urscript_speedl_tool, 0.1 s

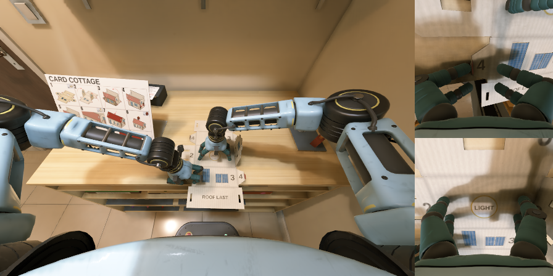R 33 542 303, 0 100 0, 100 0 -2, 112, tips 19 -66 131, 19 66 131, -19 65 131, -19 -66 131. L -71 549 194, 26 97 0, 97 -26 -1, 36, tips 19 26 110, 19 -27 111, -19 -26 110, -19 26 110. Base. Head 0 54. Camera 555, 0 81 59, 100 0 0

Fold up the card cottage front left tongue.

speedl(in_tool([0.000, 0.000, 0.000, 0.00, 0.00, 0.00]), a=5) # right
rq_move(26) # right
set_thumb([0.000, 0.000, 0.000]) # right
set_index([0.000, 0.000, 0.000]) # right
set_middle([0.000, 0.000, 0.000]) # right
set_ring([0.000, 0.000, 0.000]) # right
speedl(in_tool([0.000, 0.007, -0.009, 0.00, 0.00, 0.00]), a=5) # left
rq_move(174) # left
set_thumb([0.000, 0.000, 0.000]) # left
set_index([0.000, 0.000, 0.000]) # left
set_middle([0.000, 0.000, 0.000]) # left
set_ring([0.000, 0.000, 0.000]) # left
set_base([0.000, 0.000, 0.00])
set_head([0.00, 0.00])
